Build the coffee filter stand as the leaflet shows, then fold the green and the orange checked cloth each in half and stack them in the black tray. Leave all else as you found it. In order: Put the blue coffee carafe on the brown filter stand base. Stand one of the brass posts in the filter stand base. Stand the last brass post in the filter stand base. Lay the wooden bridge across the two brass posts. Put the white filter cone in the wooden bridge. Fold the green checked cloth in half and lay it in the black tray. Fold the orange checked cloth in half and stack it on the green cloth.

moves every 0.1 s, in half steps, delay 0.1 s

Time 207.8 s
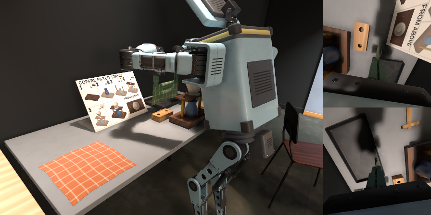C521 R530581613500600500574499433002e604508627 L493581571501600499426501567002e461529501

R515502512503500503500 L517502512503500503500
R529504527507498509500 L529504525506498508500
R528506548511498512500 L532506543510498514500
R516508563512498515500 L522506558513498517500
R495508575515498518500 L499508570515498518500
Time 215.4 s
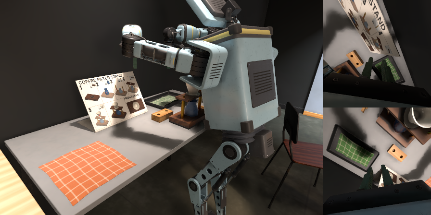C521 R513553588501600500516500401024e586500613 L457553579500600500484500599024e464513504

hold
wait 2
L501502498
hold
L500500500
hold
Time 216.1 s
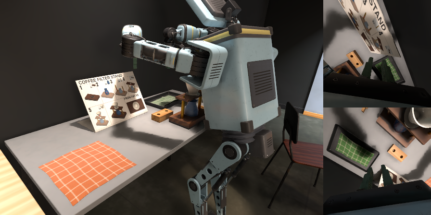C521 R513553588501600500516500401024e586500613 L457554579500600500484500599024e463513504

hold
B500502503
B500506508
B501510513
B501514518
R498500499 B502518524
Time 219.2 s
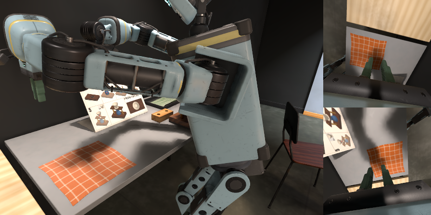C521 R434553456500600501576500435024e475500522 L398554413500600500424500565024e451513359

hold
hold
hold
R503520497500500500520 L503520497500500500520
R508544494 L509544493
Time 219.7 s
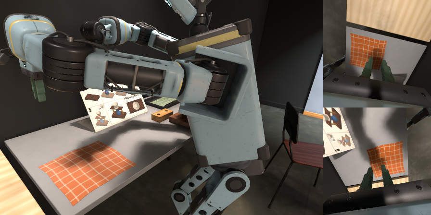C521 R434553456500600500576500435026e475500522 L398554413500600500424500566024e451513360

R512570489 L513570488
R513584488 L515584486
R516598484 L519596483
R516598484 L519598483
R518600485 L519598483
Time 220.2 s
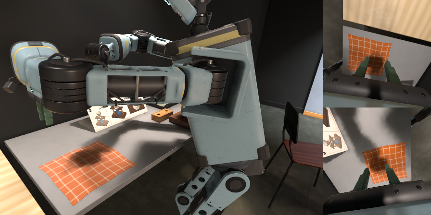C521 R438575453500600501576500435044e472509522 L402575410500600499424500566044e452522353

R517600487 L519600483
R517600487 L519600483500498500500
R518598485 L519598483e510536484
R518600485e495548477 L519600483
R515600486 L519598483
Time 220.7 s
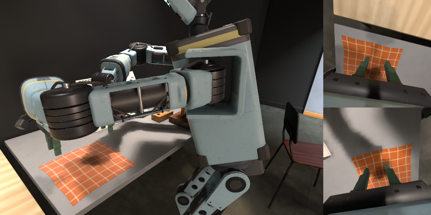C521 R443603449501600500576500435044e470523518 L407603405500600499424500565044e455534347

R513594488 L515592486
R511586491 L512586489
R506566496 L506566496
R503546499 L503546499
R500524500 L500524500
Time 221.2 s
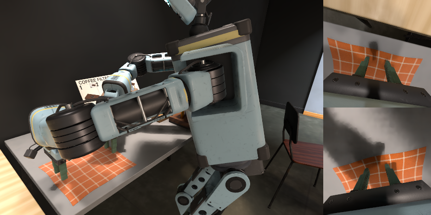C521 R446625447501600500576500435044e470537512 L410625402500600500424500565044e457544347

R500508500
L500500500
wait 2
R503502499 L501502498
R503504497 L501506498
R503506497 L500508500
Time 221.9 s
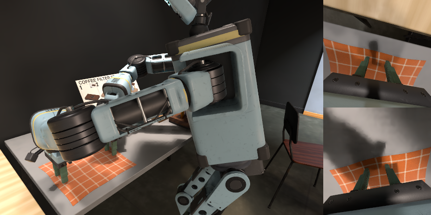C521 R446627447500600500576500435044e470539512 L410627402500600499424500565044e457546347

R500508500 L500508500
R500508500 L500508500
R500506500 L500510500
R500508500
hold
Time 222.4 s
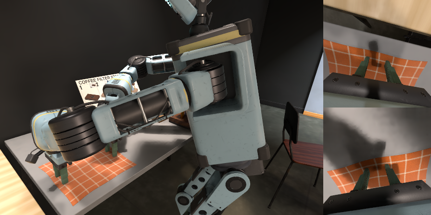C521 R446628446500600500576500435044e470539511 L410628402500600499424500565044e457546348

hold
R500506500
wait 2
R500506500500500500493 L500510500502500501493
hold
R499506502500500500493 L500510500502500501493
hold
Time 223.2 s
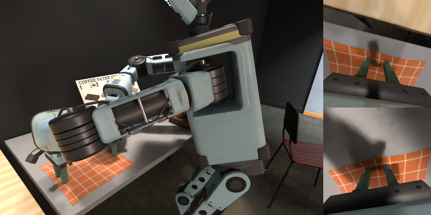C521 R447628446500600500576500435032e470540511 L411628402500600499424500565033e457546347

R497506501500500500493 L499510502500500500493
hold
R499506502500500500493 L497510501502500501493
hold
R499506502500500500493 L500510500501500498493
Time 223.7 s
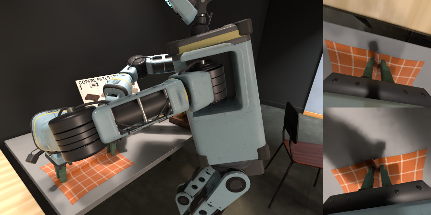C521 R447628446500600500576500435019e470540511 L411628402500600500424500565020e457546347

hold
R497506503500500500496 L499510502502500501495
hold
R499506502501500498497 L501510498500500500497
hold
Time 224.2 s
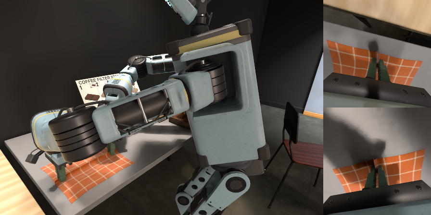C521 R447628446500600500576500435002e470540511 L411628402500600500424500565003e457546347

R497506503500500500497 L500510500500500500497
hold
hold
R497506503500500500504 L500510500501500498504
hold
hold
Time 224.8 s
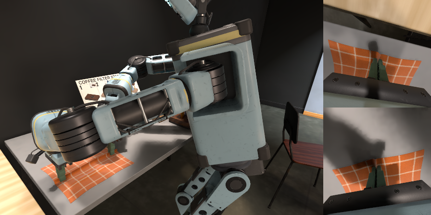C521 R447628446500600500576500435002e470540511 L411628402500600500424500564002e457546347

hold
hold
R497484503 L500488500
R497460503 L500462500
R498430499 L498430499
R503412499 L501412498
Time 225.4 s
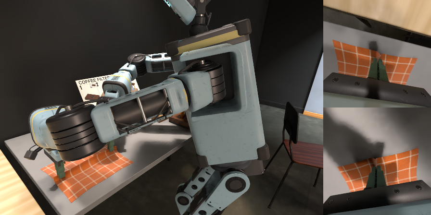C521 R446622446500600500576500435002e470537513 L410622402500600500424500565002e457545346

R502404501 L501404498
R501404503 L502404501
R504406506 L502404507
R507406517501498498500 L507406515
R507416541500490500500 L522418529498492499500e494460506
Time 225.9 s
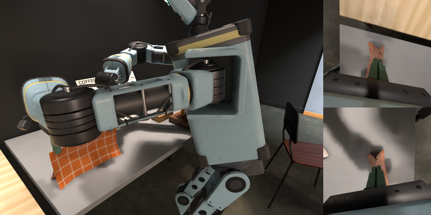C521 R447596447500600500576500435002e470522517 L411596403500600500424500564002e458534342

R506432563500482500500 L536432544500482500500e492464512
R507454585501476498500 L548454557500474500500
R506472599501470498500e529474586 L557472566501470498500
R507488602500468500500e534486590 L560488572501470498500
R505494595502472501500 L556494570500472500500
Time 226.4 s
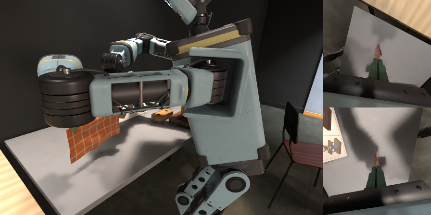C521 R448582468500600500588500453002e475512536 L423582417500600500412500547002e455527346

R505498576503478499500 L547498559500476500500
R503498552503484499500 L532498541500484500500
R502500526 L517500519501492498500
R500500506500498500500
hold
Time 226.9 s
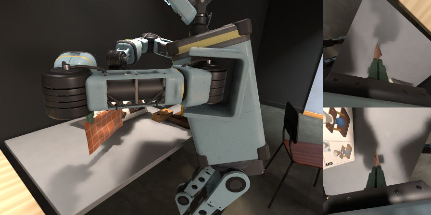C521 R450581483500600501594500467002e482512551 L432581429500600500406500533002e451526354

hold
hold
B500499499
B500496495
B499492490
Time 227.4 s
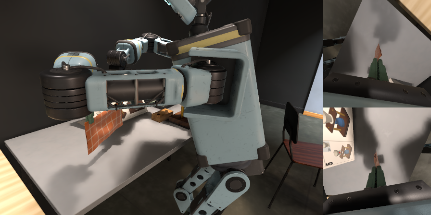C521 R450581483500600500594500466002e482512551 L432581429500600500406500534002e451526354

B498488484
B498484479
B498480474
B498477470
L499500502 B497474466
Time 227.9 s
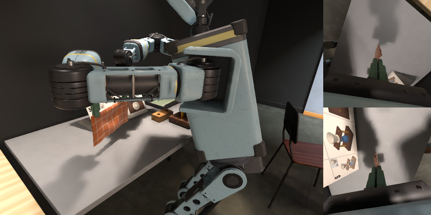C521 R456581498500600500591500459002e492512562 L434581446500600500409500541002e448526368

R501500503 B496472463
B495469459
B495467456
B495465453
B495463451
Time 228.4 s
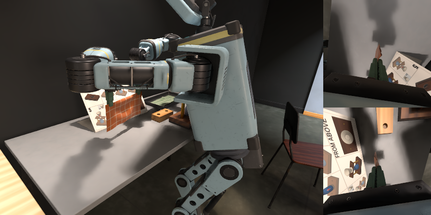C521 R471581528500600500584500446002e515512585 L441581479500600500416500554002e443526399

B495462451
B495462450
B495462449
B495463450
B495464452
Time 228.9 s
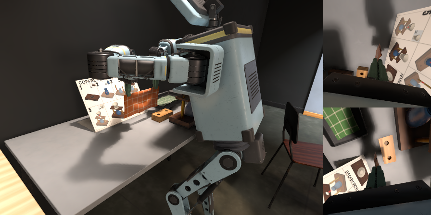C521 R496581562500600500572500431002e550512608 L457581519500600500428500569002e444526439

B495465454
B495466456
B495468458
B496471462
B497474465
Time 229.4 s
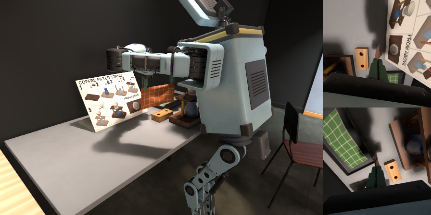C521 R523581587500600500560500420002e585512624 L478581551500600500440500580002e452526476

B497478470
B498481474
B498484479
B499488484
B499492489
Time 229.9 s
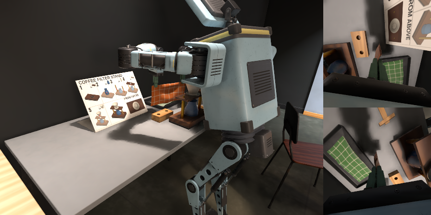C521 R541581599500600500551500414002e608512630 L493581569500600500449500586002e460526497

B500496494
hold
hold
hold
hold
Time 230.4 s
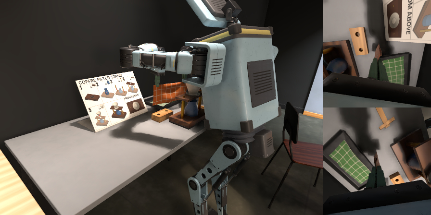C521 R543581600500600500550500413002e613512631 L495581571500600500450500587002e461526502

hold
R500500500
hold
R503502516504498501500 L504500512501498503500
R507504541507494505500 L513502530506494506500
R506506568509492510500 L516504552509490510500
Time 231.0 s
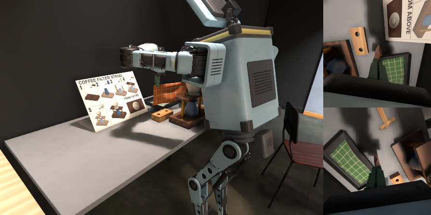C521 R544581602500600501551501414002e613512631 L495581572500600501449499586002e462526503

R502510592512490513500 L516504571513488511500
R492512601516486514500 L509504577516488514500
R480510601518484515500 L498506573518486517500
R464508598520484515500e511510504 L484506571519484517500
R451506599521482518500e504508501 L475506572521482518500
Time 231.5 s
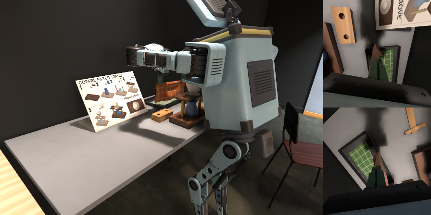C521 R542584625488599512559517421002e623515634 L498583589488599512441483579002e467527515

R444506599521482518500e494512500 L468508574521482518500
R442506600519484517500e484518499 L464510574519484517500
R441506596518484517500e477524498 L462510572518484517500
R441502592518484517500e476524496 L463508570518484515500
R450504578516488514500e476522496 L469510559516486514500
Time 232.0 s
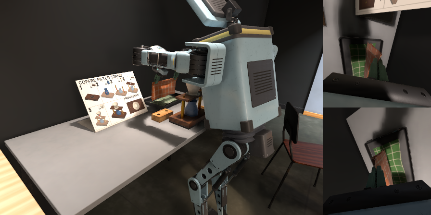C521 R528586652471592525566539436002e620519634 L490585609470592525434461564002e474528526

R463500559513492511500e480514495 L476506545513490511500
R477502535508494507500 L487506525506494506500
L492498510503498503500
hold
hold
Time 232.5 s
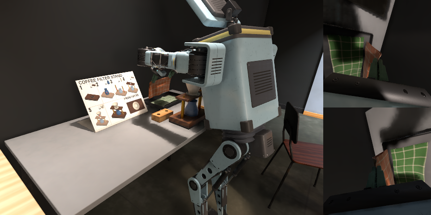C521 R520586665461587531567550445002e615523633 L485586620461587531433450555002e479530532

hold
hold
hold
hold
R494516500 L492516499
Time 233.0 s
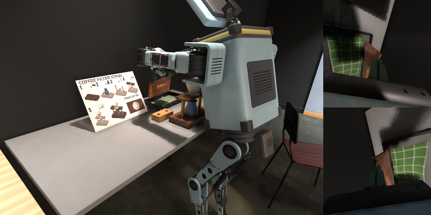C521 R520586665461587531567550445002e615523633 L485586620461587531433450555002e479530531

R487532500500502500500 L485534499
R495540496 L491540497
R506536494 L505538493
R519540488 L520540486
R528546480 L529546478
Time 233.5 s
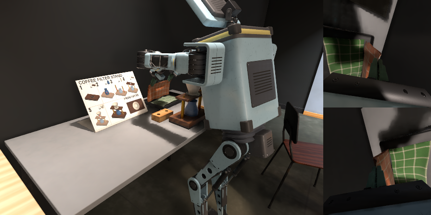C521 R519594664461587531567550445002e614527633 L483594619461587531433450555002e479534531

R534548476 L530546474
R537546473 L536548470
R538544471 L538546469
R540546471 L538546469
R540546471 L538546471
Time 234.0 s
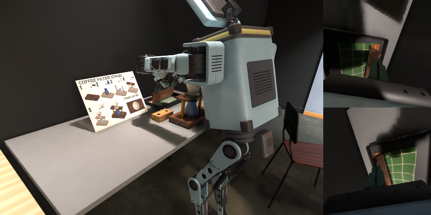C521 R528606657461587531567550445002e621531635 L493606612461587531433450555002e478540529

R538546471 L538546471
R537546473e523516502 L538544471
R537544473 L536544470
R534538476 L530538474
R526530481 L524530479
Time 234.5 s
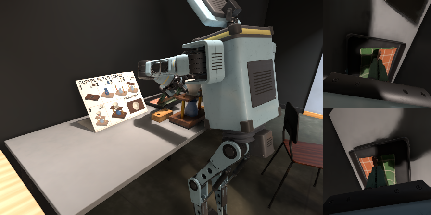C521 R538618649461587531567550445002e628536636 L503619604461586531433450555002e480547529

R513516492 L512516489
L503506497
hold
hold
R502500501500500500522 L500500500500500500522
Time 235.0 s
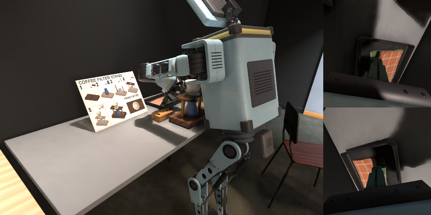C521 R541622646461587531567550445002e631539636 L506623601461587531433450555002e481550528

hold
L500498500
L500498500
hold
hold
hold
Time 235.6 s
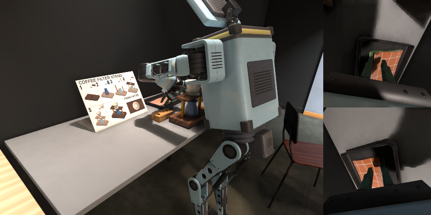C521 R541622646461587531567550445024e631539636 L506623601461587531433450555024e481550528

hold
R503490497 L503490497
R511474491 L511474491
R518458485 L518458485
R524446481 L524448479e490468503
R520456484 L520456484
R511478493 L511480493
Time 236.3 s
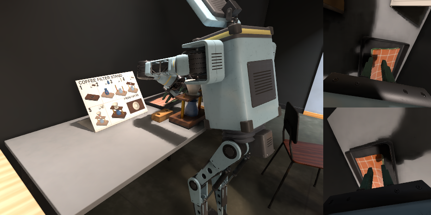C521 R545614643461587531567550445024e636534636 L510614598461586531433450555024e479546528

R502496501501500498500
hold
hold
hold
R503482497500500500540e502484501 L503482499500500500540
